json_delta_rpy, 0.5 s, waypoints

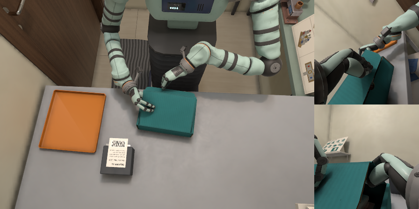R 423 -113 972, 40 85 -34, 77 -11 63, 5, tips 9 24 103, 18 38 104, 4 45 107. L 324 -69 971, 28 -35 -90, -57 69 -44, 0, tips 11 -36 103, 19 -41 105, 3 -41 105. Base. Camera 695 -65 1779, -33 -3 -94, -6 100 -1

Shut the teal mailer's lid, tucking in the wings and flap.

{"right": {"position": {"x": 1.2, "y": -0.1, "z": -9.8}, "rotation": {"roll": -1.2, "pitch": 2.1, "yaw": 0.6}, "grip": 0.00, "thumb": {"thumb_x": 7.8, "thumb_y": 30.6, "thumb_z": -14.4}, "index": {"index_x": -3.0, "index_y": -22.4, "index_z": -14.2}, "middle": {"middle_x": 1.0, "middle_y": -20.6, "middle_z": -11.5}}, "left": {"position": {"x": 47.2, "y": 13.1, "z": 35.8}, "rotation": {"roll": 9.8, "pitch": 7.4, "yaw": 0.2}, "thumb": {"thumb_x": 0.9, "thumb_y": -0.9, "thumb_z": -0.3}, "index": {"index_x": -0.2, "index_y": 0.8, "index_z": -0.3}, "middle": {"middle_x": -0.2, "middle_y": -0.1, "middle_z": -0.5}}, "base": {"forward": 0.1, "left": 0.0, "turn_left": 0.0}}
